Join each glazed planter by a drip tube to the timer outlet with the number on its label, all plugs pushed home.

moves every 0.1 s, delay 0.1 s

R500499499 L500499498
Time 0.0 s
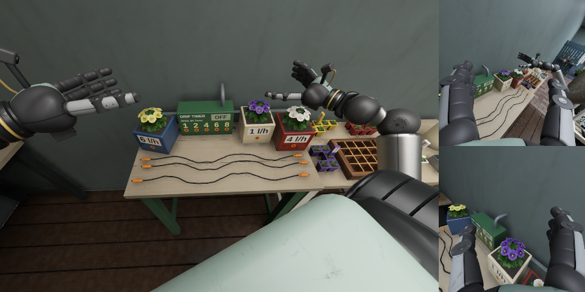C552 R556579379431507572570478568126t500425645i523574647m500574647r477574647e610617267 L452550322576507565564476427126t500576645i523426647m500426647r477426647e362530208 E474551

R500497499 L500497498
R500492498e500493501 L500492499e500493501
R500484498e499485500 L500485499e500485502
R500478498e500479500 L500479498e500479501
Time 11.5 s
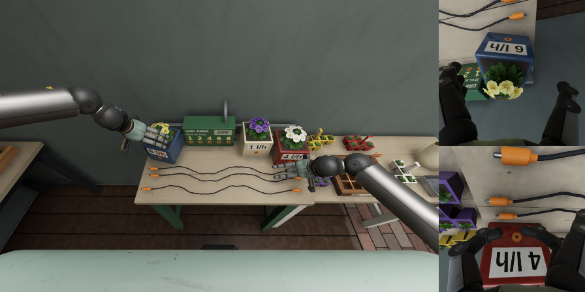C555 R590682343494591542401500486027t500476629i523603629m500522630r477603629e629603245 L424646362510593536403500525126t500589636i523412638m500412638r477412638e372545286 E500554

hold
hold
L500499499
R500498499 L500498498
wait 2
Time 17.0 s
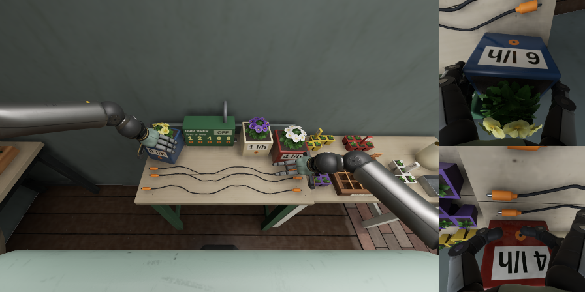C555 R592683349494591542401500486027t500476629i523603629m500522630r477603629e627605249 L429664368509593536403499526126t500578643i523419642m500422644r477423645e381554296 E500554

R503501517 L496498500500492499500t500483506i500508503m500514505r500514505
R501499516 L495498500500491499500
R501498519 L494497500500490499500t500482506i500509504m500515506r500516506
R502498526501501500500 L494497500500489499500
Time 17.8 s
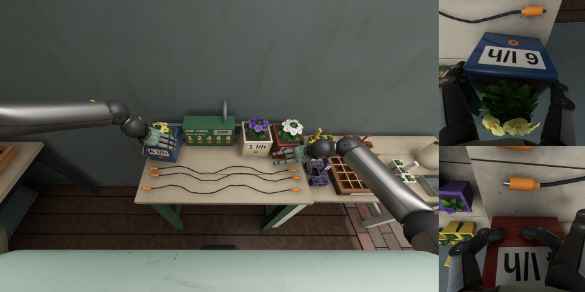C555 R594685366494591542401500485025t500478628i523603629m500522630r477607625e619608264 L429664369502593537400498509126t500576644i523420642m500421644r477421644e382555298 E500554

R499496521500506500500t500496503r500495505 L493498511t500478506i500510504m500521507r500522507
R498495518500508500500r500494506 L494498516
R498496516500508501500r500493507 L495498520501497498500t500477507m500522507r500523507
R499496514t500496502 L496498524501498498500t500472507i500512505m500519506r500519506
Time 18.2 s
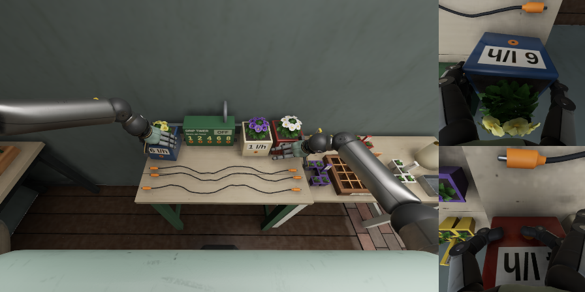C554 R594685371495591542401500489026t500477629i523603629m500522630r477607625e616608269 L428664374501593537400499507126t500576644i523421642m500421644r477422645e385555302 E500554

R500496507t500496502r500493506 L497498525501499499500
R501497499500503500500 L498499526t500469507i500513505m500519506r500520506
R503498490500500500500r500493506 L500499524500500498500
R504498483499498501500t500499500r500493506 L500498521t500467508m500520507r500521507
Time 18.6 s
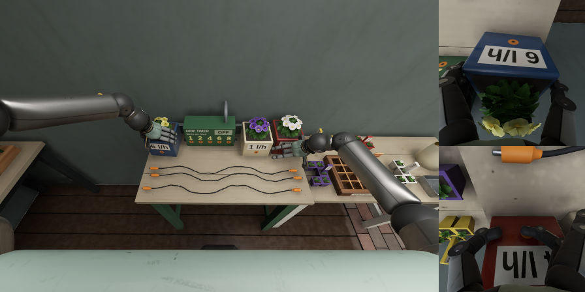C555 R595684369496590543401501489030t500474631i523603629m500522630r477601630e618608266 L428664380502593536400499508126t500577643i523421642m500422644r477423645e389556303 E500554

R501499486t500502499r500498502 L500498515t500466508i500514506m500521507
R500500494500500500500r500503498
Rt500502499r500504496 Lt500464508m500522507r500522507
Rr500503497 Lt500463508i500515506
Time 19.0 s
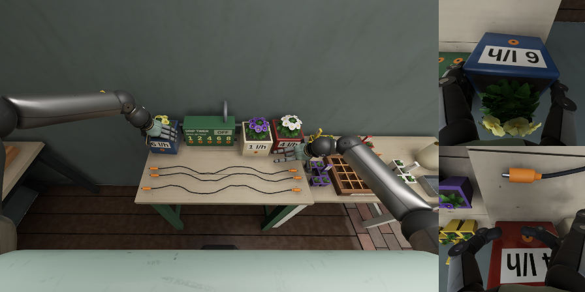C554 R595684365495591542401500487028t500475630i523603629m500522630r477601631e620607263 L428664382501593536400499507126t500577643i523422643m500422644r477423645e389556304 E500554

R499499501t500501499
Lt500461508i500516506m500523507r500524507
hold
R499500501 Lt500459508i500517506m500524507
Lt500458508i500518506r500525507
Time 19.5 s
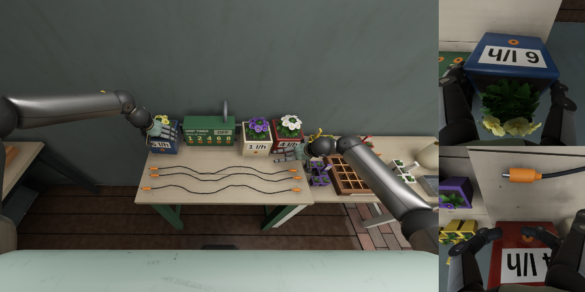C554 R595684365495591542401500488027t500476629i523603629m500522630r477602629e620607263 L428664382501593536400499506126t500577643i523422643m500422644r477423645e389556304 E500554

Lt500457507m500525507r500526507
Lt500456507i500519506m500526507
Lt500455507r500527507
L500498505t500478507i500509504m500513505r500513505
L500499502500501500500t500501500i500500501m500500501r500501500
L500499500500500500500i500499500m500499500r500499500
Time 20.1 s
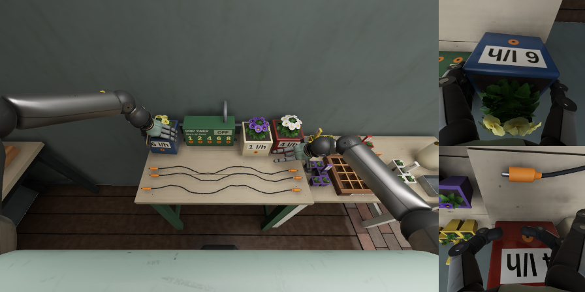C555 R595684365495591542401500488027t500476629i523603629m500522630r477602629e620607263 L428663381501593536400498506126t500578643i523421643m500421644r477422645e390556304 E500554

Lr500499499
Lt500499501i500500501m500500499
Lt500500501i500500501m500500499r500499499
Lt500503498i500497499m500496496r500495497
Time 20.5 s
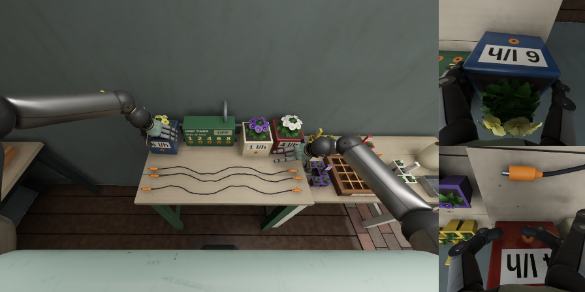C555 R595684365495591542401500488027t500476629i523603629m500522630r477602629e620607262 L428663381501593537400499506126t500581642i523418642m500420643r477421644e389556303 E500554

Lt500507495i500494496m500490493r500493495
L500496497t500510493i500492495m500489493r500491494
L500488494t500507496i500496497r500495497
L499479491t500503498i500500499m500497498r500498499
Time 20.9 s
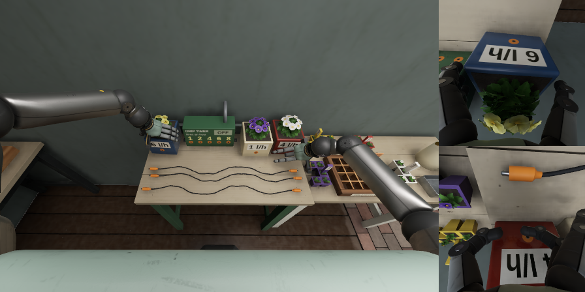C555 R595684365495591542401500488027t500476629i523603629m500522630r477602629e620607261 L428661380501593537400499506126t500588637i523412638m500410636r477413639e388555302 E500554

L499473488i500502501m500501501r500501501e493483495
L498469486m500502502
L495468482500500499500t500499500m500503502
L488472479501499497500m500503502
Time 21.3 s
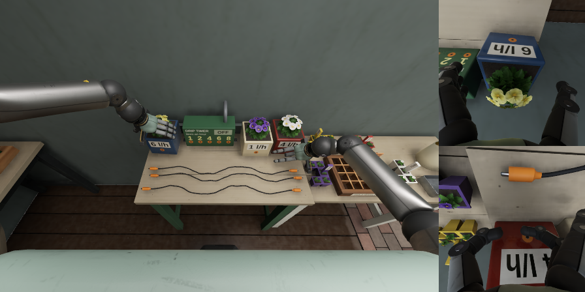C555 R595683365495591542401500488027t500476629i523603629m500522630r477602629e620607262 L427648374502593537400499506126t500588637i523413639m500411637r477414639e382547297 E500554

L478480475502497495500
L474488475502496494500
L478493480502497495500m500501501
L487496488502499496500
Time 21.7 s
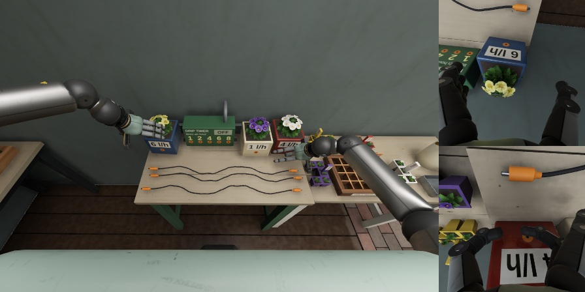C555 R595683365495591542401500488027t500476629i523603629m500522630r477602629e621607262 L418642365507591540400507501126t500587637i523414639m500413639r477414640e370546282 E500554

L495498495
R501500500
hold
hold
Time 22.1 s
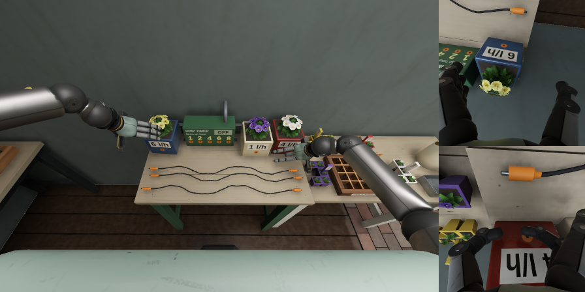C555 R595683365495591542401500488027t500476629i523603629m500522630r477602629e620607262 L417642363509591541400509501126t500587637i523414639m500414639r477414640e368547279 E500554

Lt500500501i500499500r500499499
Lt500497503i500495498m500504503r500495497
Lt500492505i500493496m500508505r500490494
Lt500489507i500490494m500511507r500486492
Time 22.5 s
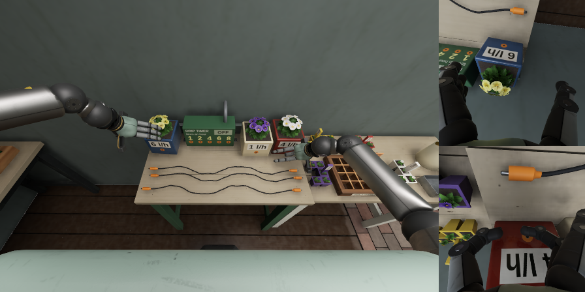C555 R595683365495591542401500488027t500476629i523603629m500522630r477602629e621607262 L417642363509591541400509501126t500585639i523409637m500417641r477410637e368547279 E500554

Lt500490505i500488492m500509505r500491494
Lr500495497
Lt500496502r500497497
Lt500499501i500499499
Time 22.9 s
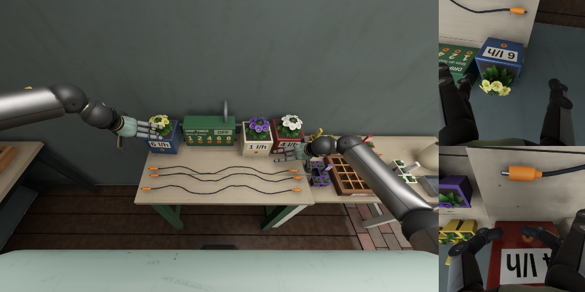C555 R595683365495591542401500488027t500476629i523603629m500522630r477602629e620607262 L417642363509591541400509501126t500576644i523398629m500425646r477398630e368547279 E500554

hold
R500499497500501500500 L500501498500498500500t500496500m500504500
R500498493500504501500 L500503495500496500500t500492500m500508500
R501497489500508501500 L500505492499494500500t500489500m500510500
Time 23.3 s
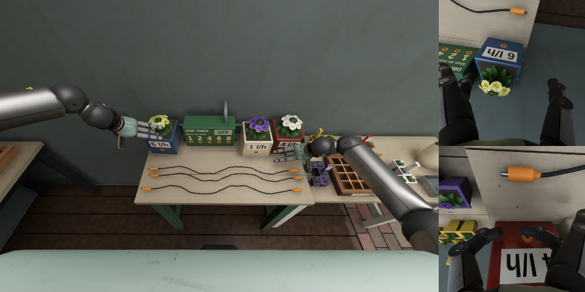C555 R595683364495591542400499490027t500476629i523603629m500522630r477602629e621607261 L417643363507591541400509498125t500572645i523399631m500430647r477402633e368547279 E500554

R501497485500510501500 L500508489499492500500t500489500m500510500
R501498482499512501500 L500510487499489500500t500491500m500510500
R501498482499513501500 L499512486499488500500t500492500m500511500e503502506
R500498482499514501500 L500512486499488500500t500494500m500512500e504502506
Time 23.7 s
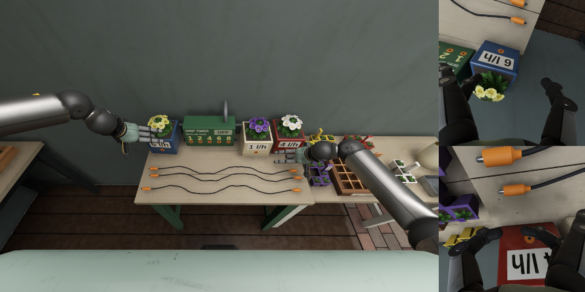C555 R596683357502591541400498508027t500476629i523603629m500522630r477602629e622608256 L416648358501592540402509483101t500561645i523399631m500442647r477402633e368549280 E500554

R499498482499514501500 L500513486499488500500t500494500m500512500e504505506
R498499482499513501500 L499514485499488500500t500494500m500512498e504506505
R498499483500513501500 L499512485499488499500t500493499m500511493e503503506
R498499482500514501500 L500513485499487499500t500492500m500511489e504505507
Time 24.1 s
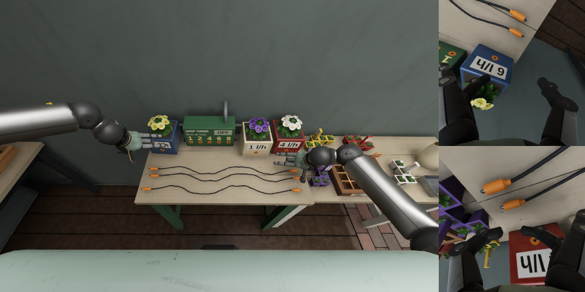C555 R595682350509592539404497529027t500476629i523603629m500522630r477602629e622610251 L416653352495592538407509465079t500554645i523399631m500458644r477402633e369550282 E500554

R497500482499514501500 L500513485499487500500t500491499m500511486
R497499484499514501500 L500513485499488500500t500491496m500510490
R496501485499514502500 L500513485499488500500t500490493m500510495
R496500485499513501500 L500513486499488500500t500491490m500509498
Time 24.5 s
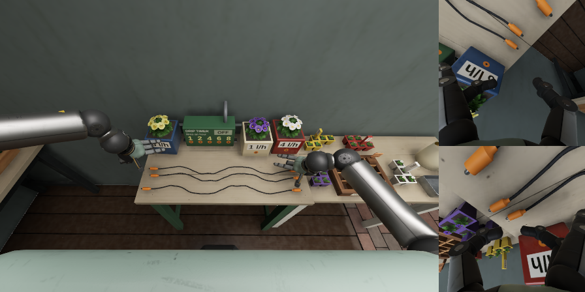C555 R594682343515592536413495549027t500476629i523603629m500522630r477602629e619614248 L416660346488593535415508448055t500544642i523399631m500471631r477402633e371554285 E500554

R495501484499513501500 L500513486499487500500t500491488m500505500
R496500486499514501500 L499513486499487500500t500491490m500504500
R496501486499514501500 L499513486499488499500t500491493
R496501487499514501500 L499512486499488499500t500492497
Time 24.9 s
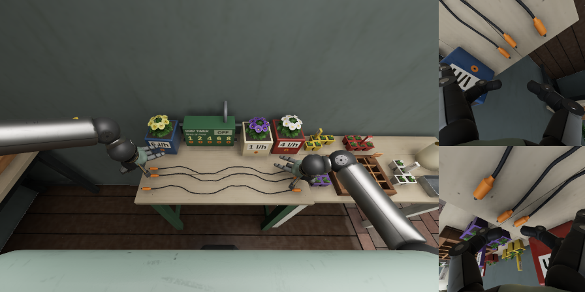C555 R592683336520593530425495566027t500476629i523603629m500522630r477602629e614619247 L415666340482594530427508432037t500532630i523399631m500477631r477402633e373557287 E500554

R496500487499514501500 L500512486499488500500t500493500
R493499490500512501500e496500512 L500511488499488500500t500494501
R493500492500511501500e525474527 L500510489499489500500i500497497r500496496
R497501490499512501500e535458537 L500509490499490500500t500497500
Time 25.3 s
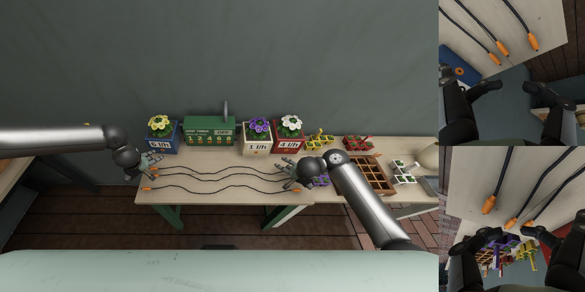C555 R590683332524593526438494579027t500476629i523603629m500522630r477602629e614617252 L415671335477594525440507420030t500525629i523399631m500478631r477402633e376561290 E500554

R499503488498513502500e529458537 L500509489499489500500
R498502487499514502500e520463534 L500509489499488500500r500494494
R498500487499514502500e512468532 L500509489499488499500
R497500488498514502500e506473529 L500509489499488499500
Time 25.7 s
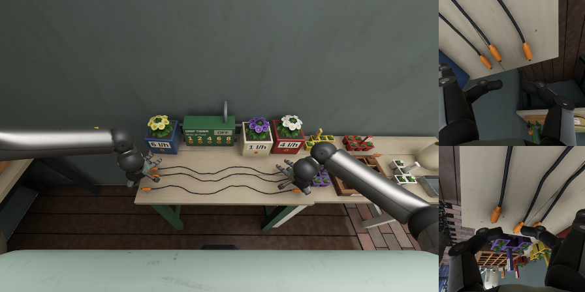C555 R589684327527594519456494589027t500476629i523603629m500522630r477602629e624601266 L415675330474595519455506411028t500524629i523399631m500478631r477401633e378564292 E500554

R497500488498513502500e502478524 L499509489499489500500r500496496
R497500489499512502500e501481520 L499509490499490500500
R497499490499509501500e500486515 L499508491499492500500
R498499491499507501500e499491510 L500505493499494500500
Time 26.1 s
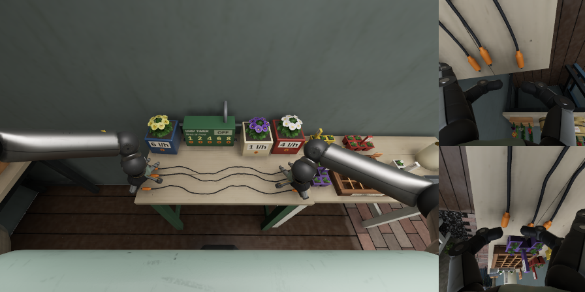C555 R588684323529595513472495596027t500476629i523603629m500522630r477602629e625592275 L414679326471595514469504405028t500523629i523399631m500478631r477401633e380566294 E500554

R499499494e499496505 L500503495
R500499497500501500500 Lr500496496
L500499499
hold
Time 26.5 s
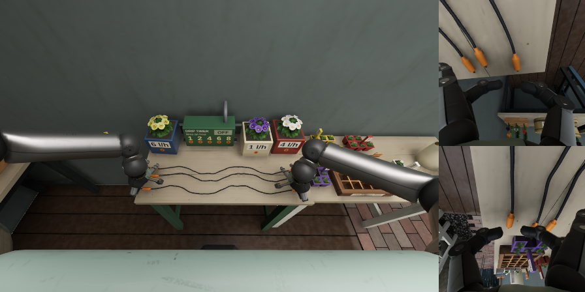C555 R588684321529595512475496597027t500476629i523603629m500522630r477602629e625591276 L414680325471595512472504404028t500523629i523399631m500478631r477402633e381567294 E500554

hold
Lr500496496
hold
R500500498
hold
Lr500496496
hold
R500499499
R501502499 L501504498501501500500
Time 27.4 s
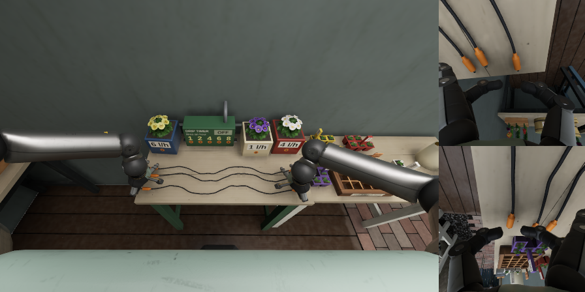C555 R588684321529595512475496597027t500476629i523603629m500522630r477602629e625591275 L414680325471595512472504404028t500523629i523399631m500478631r477402633e381567294 E500554

R502508501500498500500e500496503 L502511496501502500500r500496496
R502512501500497500500e500495504 L503517494500504500500
R502512501 L505520494500504499500
R502511500500499500500 L504520495500504499500e506509503
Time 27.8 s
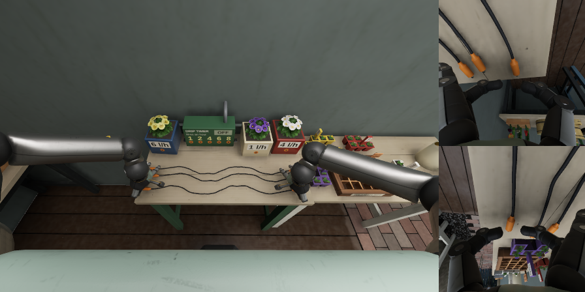C555 R589688322529595512473496596027t500476629i523603629m500522630r477602629e625591276 L416686324472595514468504405028t500523629i523399631m500478631r477403634e382571294 E500554

R501509500 L502516497r500496496
R500507500 L501513498501501500500
R500506499 L501510498
R500504499 L500506498r500496497
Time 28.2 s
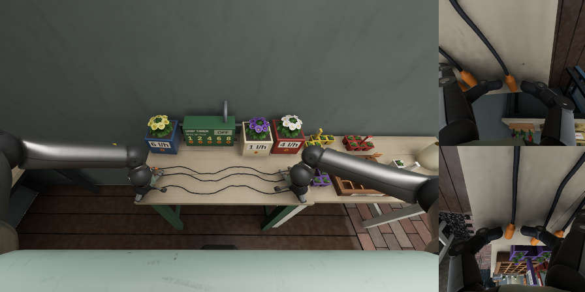C555 R589692322528595512472496596027t500476629i523603629m500522630r477602629e624592276 L416693323472595515465505406028t500523628i523399631m500478631r477403634e384574295 E500554

L500505499t500501501i500498498r500496496
Lr500495496
Ri500498502 Lt500502502i500498498r500496496
Lt500502503r500495496
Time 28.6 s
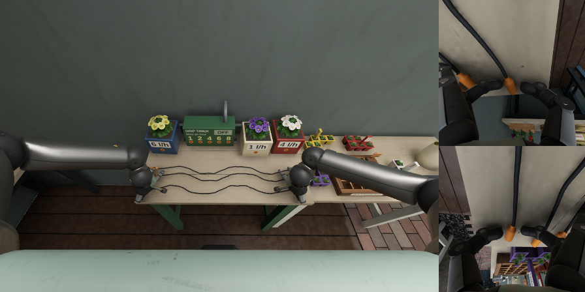C555 R589693323528595513472495596027t500477628i523604628m500522630r477602629e624592276 L416694324473595515465505406027t500522627i523399630m500478631r477400632e384574296 E500554

Ri500497502 L501504499i500498497r500496496
Rt500500501 Lt500503503r500495495
Ri500497502 Lt500503504i500497497m500501500r500499499
Rt500501501m500499500 Lt500501503i500498497
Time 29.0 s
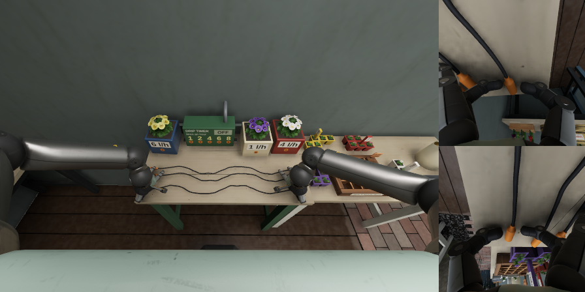C555 R589693323528595513472495596027t500476628i523604628m500522630r477602629e624592276 L416693324473595515465505406027t500523627i523399630m500478631r477396628e384574295 E500554

Rt500504500i500499502m500495500 L503501499t500497502i500498498m500505500
L504499499i500499499
R499501499t500504500m500495500 L504500499500500500500t500496501m500505500
Rt500503501m500495500 Lm500505500
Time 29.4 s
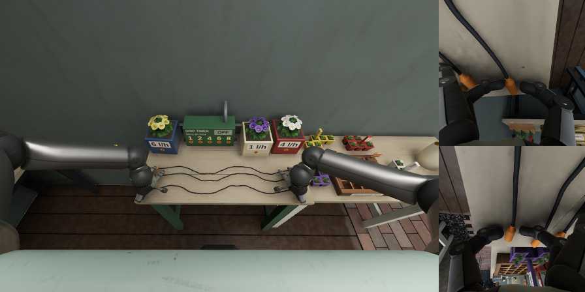C555 R589693323528595513472495596021t500479628i523604627m500518630r477602629e625592276 L417693323473595515465505406021t500521628i523399631m500482631r477397629e384574296 E500554

R500501499t500503501m500495500 Lt500497500m500505500
Rm500495500 Lt500497500m500505500
Rt500503500m500495500 Lt500497500m500505500
Rt500504500m500499500 Lt500499499m500505497r500501501
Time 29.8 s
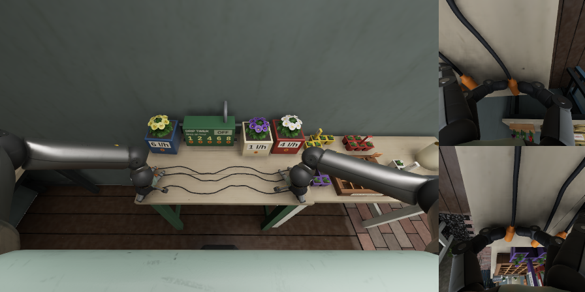C555 R589693322528595513472495596013t500482629i523604627m500513631r477602629e625592276 L418693323473595515465505406014t500518628i523399631m500487631r477397629e384574296 E500554

Rt500507496i500496503m500487493r500498502 Lt500490494i500501500m500518488r500504504
Rt500516490i500494505m500475481r500496504 Lt500482488i500504503m500528476r500506505
Rt500523483m500466469r500494505 Lt500478485i500507505m500530474r500506505
Ri500494505m500468471r500494505 L499501498t500477485i500508506m500531474r500506505
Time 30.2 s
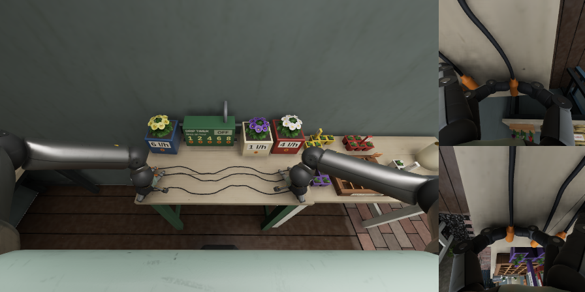C555 R589693323528595513472495596008t500484628i523604628m500509629r477600631e625592276 L418693323473595516465506406008t500517627i523401632m500491628r477401632e384574295 E500554

Rt500523484m500468472r500494505 Li500508506r500506505
Ri500494505r500493505 Lt500478485r500506505
Rm500467472 Lt500477484i500507505m500533472r500507505
Rt500523483m500467471r500493505 L498502497
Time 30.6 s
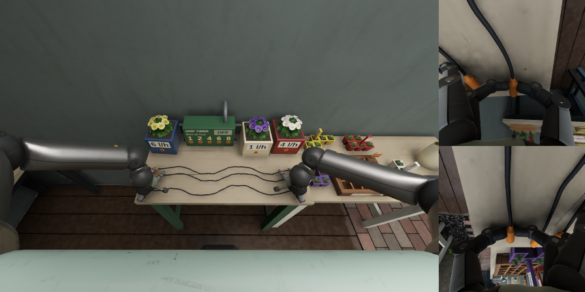C555 R589693323528595514472494596007t500485628i523603628m500510629r477594637e625592275 L418693324474595517465507407007t500515628i523404635m500490629r477406636e383574295 E500554

Ri500494505r500493504
Lt500477483i500506505m500534470r500504503
Lr500505503
Ri500494505m500466470r500493504
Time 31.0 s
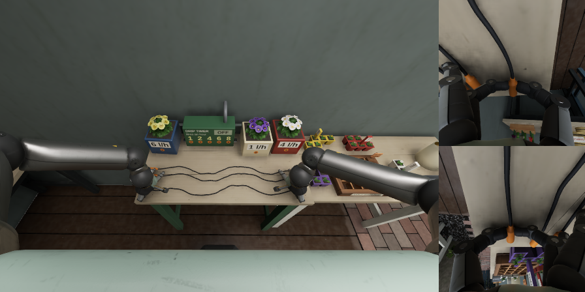C555 R589693323528595514472494596007t500485628i523602629m500510630r477591638e625592275 L418693324474595517465507407007t500515628i523405636m500490630r477409639e383574295 E500554

Lr500502502
Lr500505503
Rt500523483i500494505r500493504
hold
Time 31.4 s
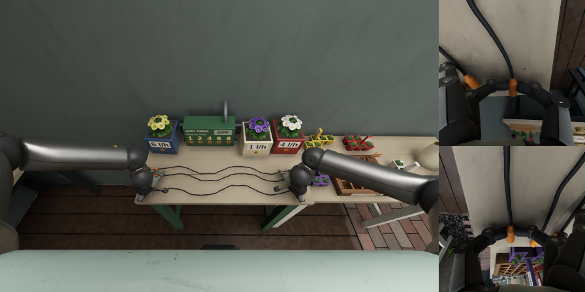C555 R589693323528595514472494596007t500485628i523601630m500510630r477589639e625592275 L418693324474595517465507407007t500515628i523404635m500490630r477409639e384574295 E500554

hold
R500492498498499499500 L499492499
R498481499498497500500i500494505r500493504 L501481501497503501500
R490475504500489502500t500522484i500494505m500467472r500493504 L510475508497510501500t500478484m500533472r500505503
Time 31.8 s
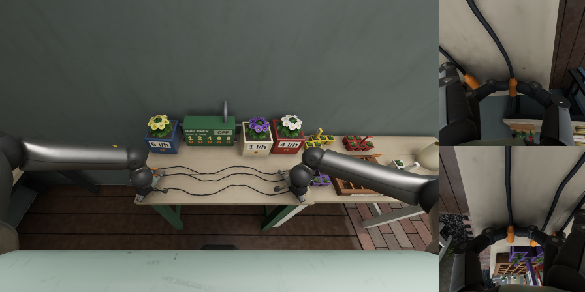C555 R588690322528595514470495595007t500485628i523598633m500510630r477584642e625590275 L418690323473595517464506407007t500515628i523409638m500490630r477413641e383572295 E500554

R483474507502481503500t500519487i500493505m500470477r500493503 L518475514496518502500t500481487i500504503m500530477r500506503
R480476508502477504500t500516490i500493504m500474482r500493503 L523477518496523502500t500484490i500506503m500526482r500507504e513485516
R478478510502476505500t500514492i500493504m500477486r500495502 L525478520496524501500t500487493i500504502m500521487e515484516
R477479511503475505500t500517490i500493504m500474482 L526480521496525501500i500501500r500503501
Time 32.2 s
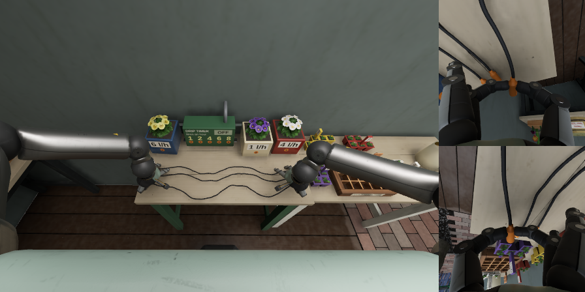C555 R581680326517596523445490583007t500485629i523590639m500510630r477576646e629585274 L426680330477595519439501421007t500515629i523415643m500490630r477419644e387565300 E500554

R476482511503475505500t500519487i500493504m500471478r500499500 L525483521497525501500t500484490i500495497m500524483r500499499
R475484512503475505500t500521485i500493504m500469474r500501499 L526486522497525501500t500486492m500521487r500499499
R475488512503475506500t500523482i500493503m500467470r500502499 L528490522496525501500m500520487r500501500
R474493513503474506500t500523483i500494503 L529495524496525501500t500485490m500522485
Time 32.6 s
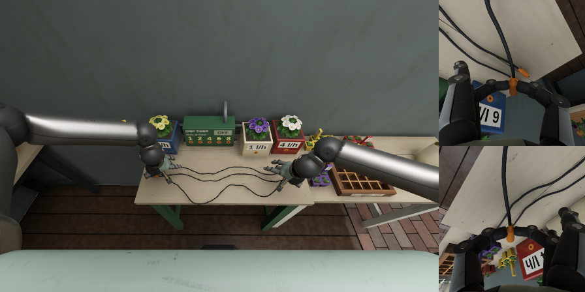C555 R570673332500595530419482556007t500485629i523582643m500510630r477575646e632582272 L438674340483596521414496449008t500515629i523416643m500490630r477420644e394562306 E500554

R474499513503475505500 L530501524497524500500t500483488i500497498m500525481e524497515
R471504514504474505500t500520486i500496502m500470476r500499501 L532508527497525500500t500485490m500522485r500502501e528500516
R470510515504475505500t500517489m500474481r500498501 L532513527497525501500e533505516
R470515517503476505500t500514491i500497501m500478485r500497501 L530516527497523501500
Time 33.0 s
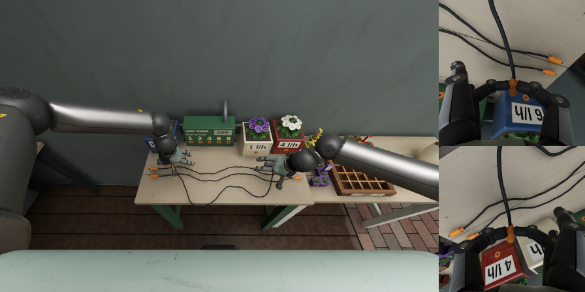C555 R557673338480593531406473521007t500485629i523577645m500510630r477577646e629584274 L451676352490597521401493485007t500515629i523415642m500490630r477423645e406562313 E500554

R472517519503477505500t500513492m500479487r500499500 L526518527498520500500t500483489i500497498m500525482
R479517521502483503500t500515491i500501500m500477485r500501500 L518518525498514500500t500481486m500528478r500499499
R488517522501490502500i500501500 L509516523499508500500t500479484m500531474
R495514520501496501500t500513492m500480487e484506516 L503514520t500477483m500533471
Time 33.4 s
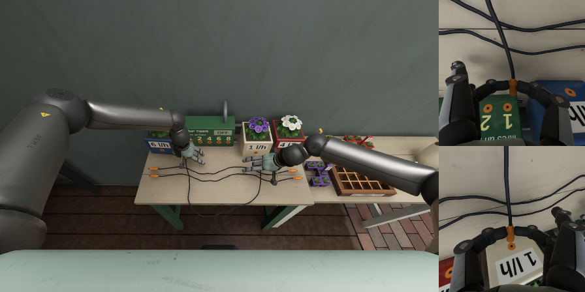C555 R546681347466591525406467492007t500485629i523576646m500510631r477576646e622589281 L462684363494598519401492511007t500515629i523415642m500490630r477423646e419567316 E500554

R498512516i500501500r500501499 L500512517t500480485i500498498m500530476r500501500
R500506509 L499506509t500483488i500500499m500526481r500505502
Lt500486491m500522486
R500499499 L499499499501500500500i500497498m500521487r500502501
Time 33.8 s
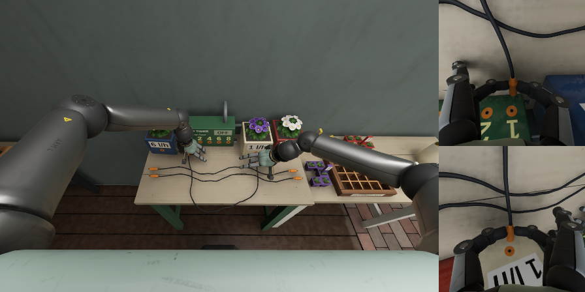C555 R546685353465590525406466490007t500484629i523577646m500510631r477576645e619590283 L462688369495598519401492512007t500515629i523417643m500490630r477425646e423570316 E500554

Lt500484489m500524483r500499500
R499499500 L499499499t500482488i500495497m500527480r500497499
R500498507501500500500 L500496504502500500500i500495497r500497499
R501496514502501500500 L501493510503500499500i500495497
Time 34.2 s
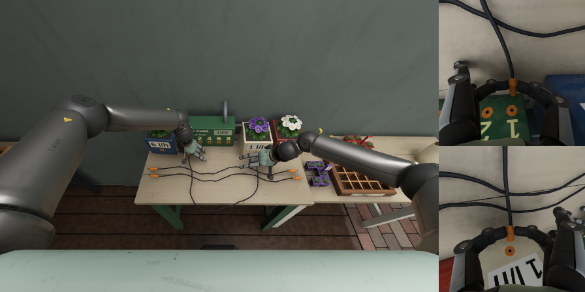C555 R546685353465590525406466490007t500484629i523577646m500510631r477577645e618591284 L462688370495598520401492512007t500515629i523416643m500490630r477425646e422570316 E500554

R500496515502501500500 L502492512503499499500t500485490i500497498m500523484r500501500
R500497513 L502493512503499499500t500488492m500519488r500501500
R499498509 L502495510i500499499r500499500
R500498506 L500497509501500500500
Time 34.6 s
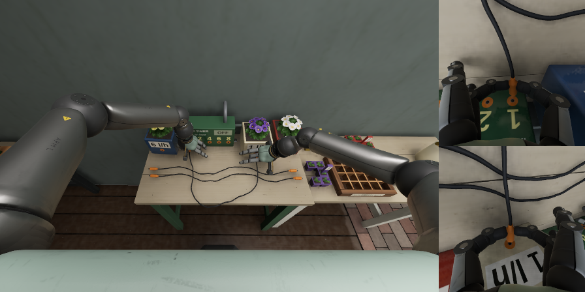C555 R546684360465590527406466490007t500484629i523577646m500510631r477577645e616591286 L463685375496597524401493511007t500515629i523413641m500490631r477425646e423569317 E500554

R500498505501500500500 L500498506i500501501
R500497506501499500500t500515490i500500499m500477484r500501500 L500499504501501500500i500503501
R499497508t500517489m500474481 L499499504
R499497510t500519487m500471477 L499498505500501500500t500486491i500501500m500521486r500500499
